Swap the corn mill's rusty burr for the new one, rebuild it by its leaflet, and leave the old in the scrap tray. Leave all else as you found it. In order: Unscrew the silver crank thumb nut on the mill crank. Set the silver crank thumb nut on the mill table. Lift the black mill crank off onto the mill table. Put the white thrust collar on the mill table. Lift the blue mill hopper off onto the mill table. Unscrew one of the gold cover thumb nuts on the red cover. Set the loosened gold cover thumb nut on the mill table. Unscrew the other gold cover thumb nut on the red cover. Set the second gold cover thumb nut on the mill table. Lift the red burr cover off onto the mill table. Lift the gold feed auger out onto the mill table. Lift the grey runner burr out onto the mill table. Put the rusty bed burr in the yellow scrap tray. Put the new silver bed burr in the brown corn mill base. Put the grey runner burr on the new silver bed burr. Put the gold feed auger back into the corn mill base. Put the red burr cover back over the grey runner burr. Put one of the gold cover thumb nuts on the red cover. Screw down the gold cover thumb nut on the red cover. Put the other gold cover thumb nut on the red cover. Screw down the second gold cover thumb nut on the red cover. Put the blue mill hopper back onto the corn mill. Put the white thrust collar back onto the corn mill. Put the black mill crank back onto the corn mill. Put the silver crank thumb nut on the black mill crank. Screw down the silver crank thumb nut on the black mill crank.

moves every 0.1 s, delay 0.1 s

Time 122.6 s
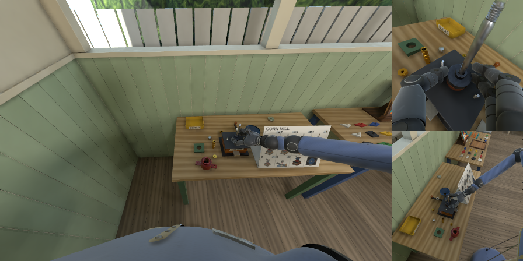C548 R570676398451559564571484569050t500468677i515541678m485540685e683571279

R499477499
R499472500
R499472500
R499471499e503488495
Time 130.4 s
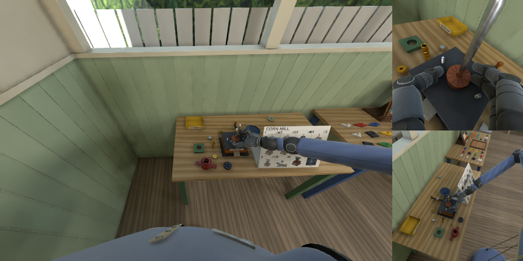C548 R570679398449559563569484571063t500456677i515543678m485542678e682574279

hold
hold
Rm500485501
Rt500514500m500488502
Rt500519500m500488503
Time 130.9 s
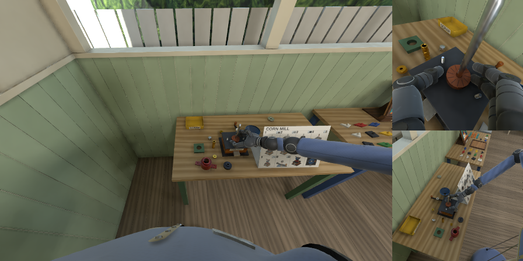C548 R570679398448558563569485571062t500456676i515543678m485540679e682574280

Rm500488502
Rt500511499m500487502
Rm500484500
Rm500483499
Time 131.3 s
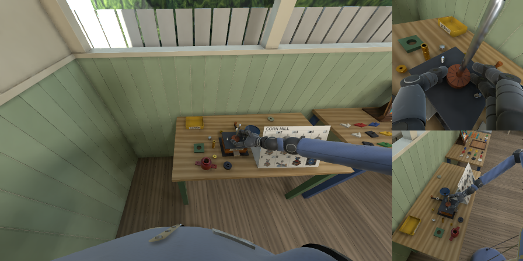C548 R570679398449558563569484571052t500466678i515543678m485539684e682574280

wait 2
R498499499
R499495499
R499491500e502492500
R499488500e502491500
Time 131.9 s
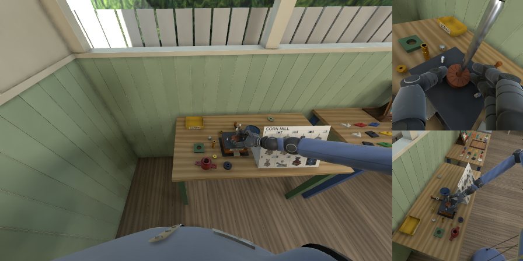C548 R570679398449559563569483571052t500466678i515543678m485538685e683573279

Rm500484499e502496498
hold
R499497499
Rm500484499
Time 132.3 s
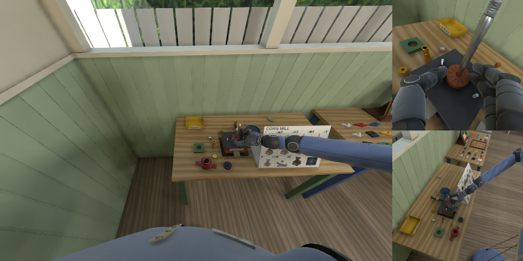C548 R571676398449559563569484571052t500466678i515543678m485538686e683571279

hold
R499495499
R499492499
R499485499
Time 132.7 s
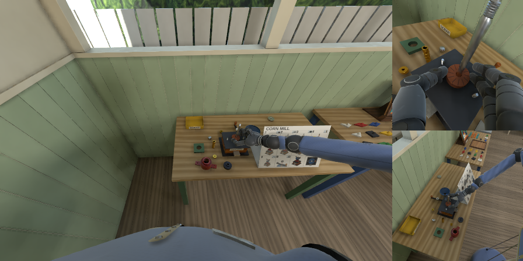C548 R571675398449559563569484571051t500466678i515543678m485538687e683571279

R499478499
R499473499
R499472499
R499471499e504487494
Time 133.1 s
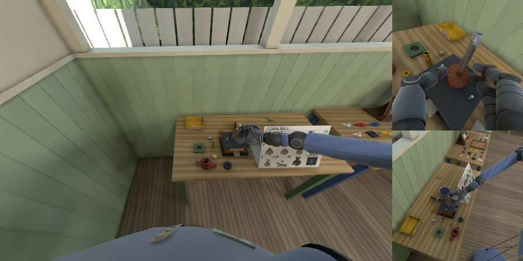C548 R571668397449559563569484571051t500466678i515543678m485538687e685568276

R500471499e504486494
R499472500e503488495
R499473500
R499472500
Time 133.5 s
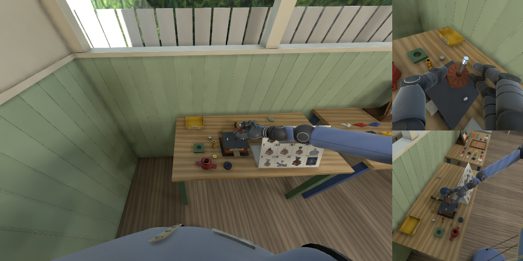C548 R571656397449559563569484571051t500466678i515543678m485538687e686562274

R499472499
R499472499
R499472500
R499474499
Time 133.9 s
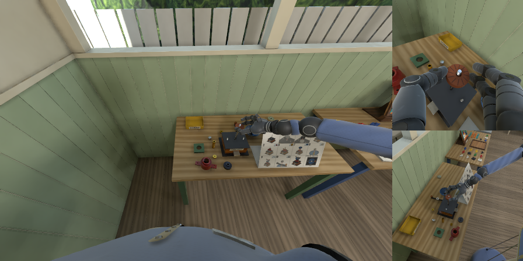C548 R571645397449559563569484571052t500466678i515543678m485538687e687559271

R499478499e502490496
R499486499
R499494500
hold
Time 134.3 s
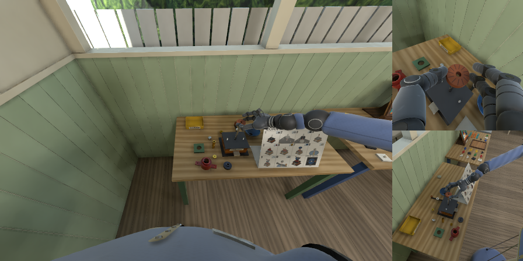C548 R571637398449559563569484571051t500466678i515543678m485538687e688555270

hold
R491489505499498499500
R482482512499496499500
R468486524498493498500
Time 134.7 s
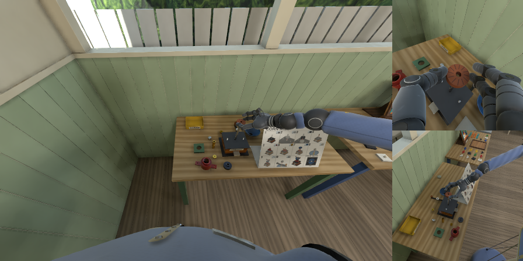C548 R570636399448559562568485572051t500466678i515543678m485538687e687555272

R457498532497491497500e476496556
R451507538496490496500e469495565
R452513538496489495500e463496566
R453515536496487494500e460499562
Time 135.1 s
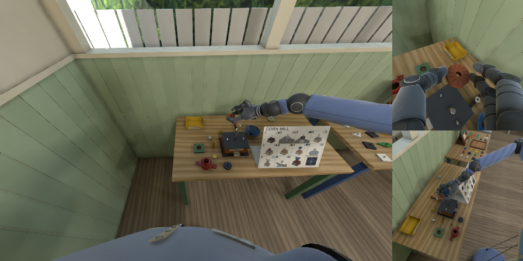C548 R556635409444563554560485579051t500466678i515543678m485538687e677553294

R454517535496486494500e455499561
R454520534496486493500
R455524534497486492500e446517557
R456522535498486493500e445533550
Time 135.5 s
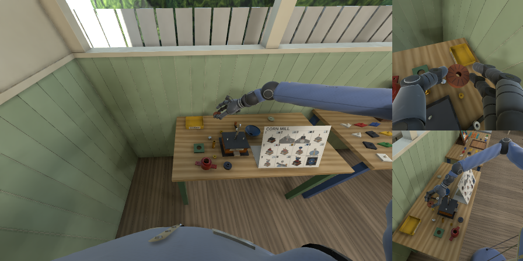C548 R534644427440572535539487591051t500466678i515543678m485538687e658551321

R458525532497487493500e442544544
R459525530498488493500e438537542
R459526529499488493500
R461527528499488493500
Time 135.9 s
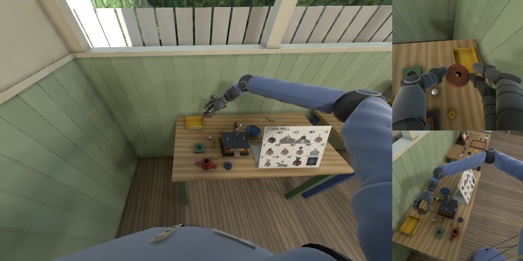C548 R516655441442579519518489598051t500466678i515543678m485538687e633566340

R463528527499489493500
R465530526500491494500
R468533524501492495500e428507524
R474534519501493495500e431509519
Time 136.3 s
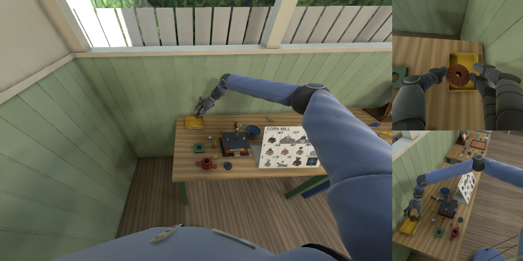C548 R501669453446584508500491600051t500466678i515543678m485538687e603568355

R483528513501496496500e446510513
R491520506501498497500
R499509502
hold
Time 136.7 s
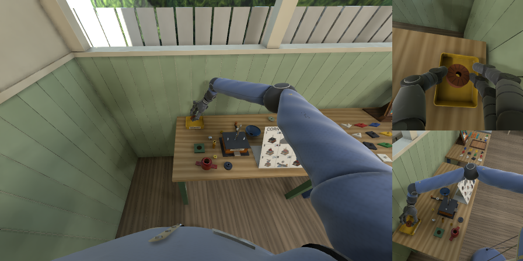C548 R493682459449586503491491599051t500466678i515543678m485538687e582571360

hold
hold
R500507502501501499500
R501516504501502499500
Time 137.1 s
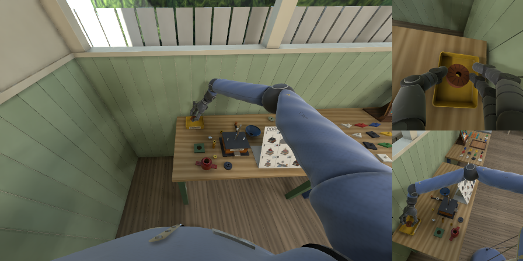C548 R493683459450586504491490599051t500466678i515543678m485538687e581572361

R502522503500502500500
R501522501500502500500
R500520499
R500515499
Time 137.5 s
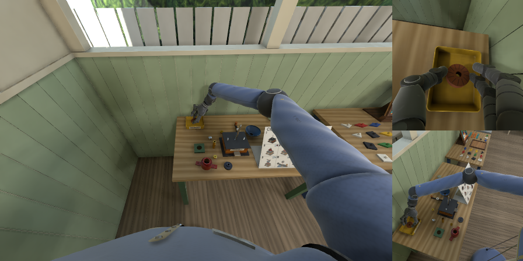C548 R494692461450587505494491599051t500466678i515543678m485538687e577578360

R500512499
R499510498
R498505498
R499501498
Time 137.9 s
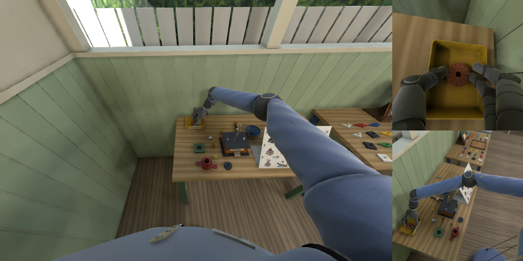C548 R494698462450587506494490599051t500466678i515543678m485538687e574582359

hold
hold
Rt500505499m500492499
Rt500501500m500500501
R499500498t500499500i500502500m500502500
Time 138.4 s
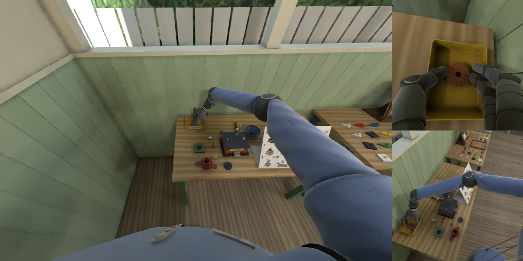C548 R494698462450587506494489599052t500466678i515543678m485538687e575582360

R499497498t500498500i500503500m500503499
R499486499t500496500i500505500m500504499
R499473499t500493499i500508500m500503496e503484503
R500461499t500490498i500513500m500506493e508477504
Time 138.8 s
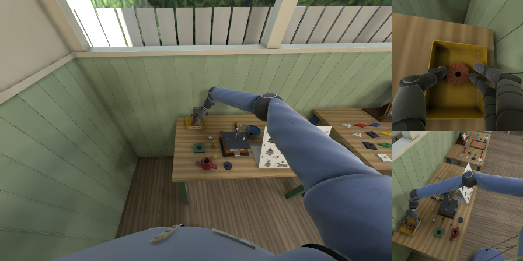C548 R494698462450587506494490599056t500464679i515544678m485540687e575581360

R502456497t500495498i500509500m500508493e511477503
R513455495500502502500i500503500m500504496e529480498
R527457493500505504500i500497500m500500498
R541463491500507505500i500494500m500497499
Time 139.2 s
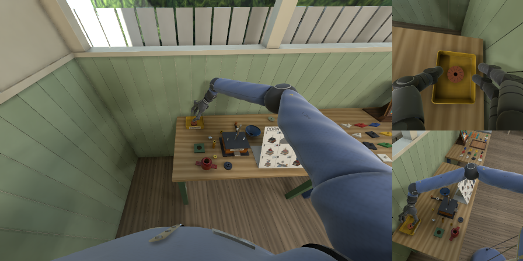C548 R496679461450586507496489599073t500456677i515556678m485547679e587570360

R548468490500508506500i500493500m500497499
R551474489500509507500i500493500e562501473
R552477488501510508500i500493500m500498500e562504470
R554479487502511508500i500493500e563507464
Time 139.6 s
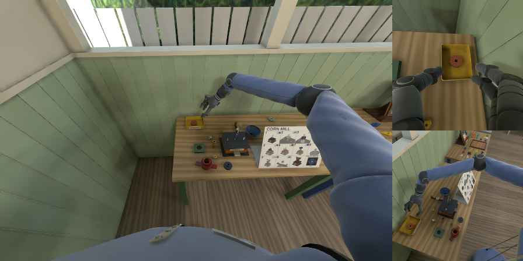C548 R515665457445582515509488599067t500456676i515549678m485544678e614568351

R557481486502511508500e561509459
R558483486503512508500e558510456
R558484486503512509500i500499500e554513453
R558487486503512508500e549512452
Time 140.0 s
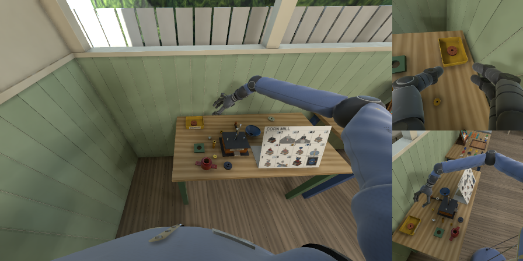C548 R536657453440576526525487596064t500456676i515542678m485542678e642570333

R559489486504512508500e546511450
R559492486504511507500e541510450
R559495486504510506500e535510453
R556501487504509505500e529509457
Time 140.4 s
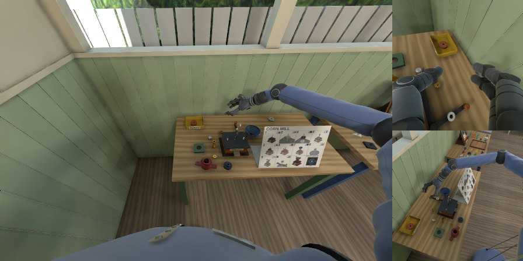C548 R565652447438566543545485588063t500456676i515542678m485542678e662574312

R551507487504508505500e524509461
R539512491503506504500
R524517494502504502500
R510513497
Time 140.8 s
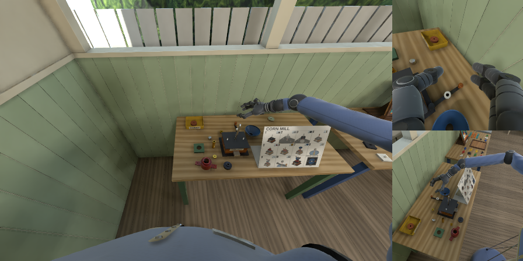C548 R586654443440559553556485581063t500456676i515542678m485542678e673576296

R502504499
hold
hold
hold
